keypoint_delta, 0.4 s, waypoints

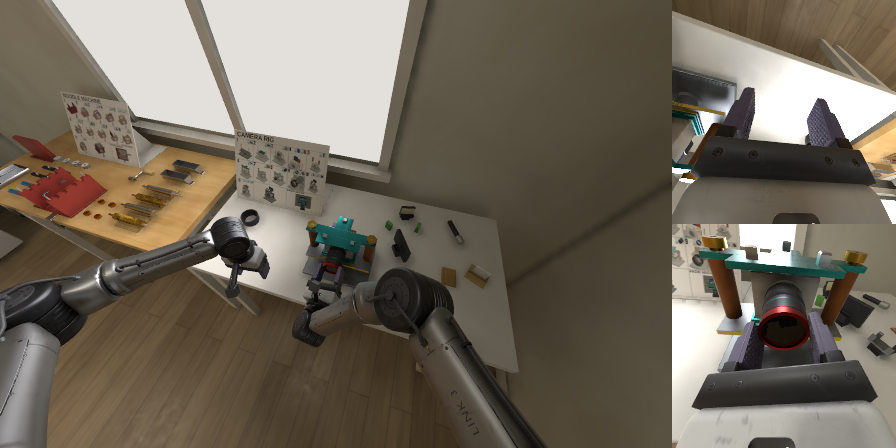R -17 645 300, 30 0 95, 92 -27 -29, 56. L -245 610 289, 1 100 0, -99 1 17, 66. Base. Camera 779, 0 80 60, 100 0 0

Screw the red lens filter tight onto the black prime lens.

R500500497508457496488544503 L500500500 B500500500
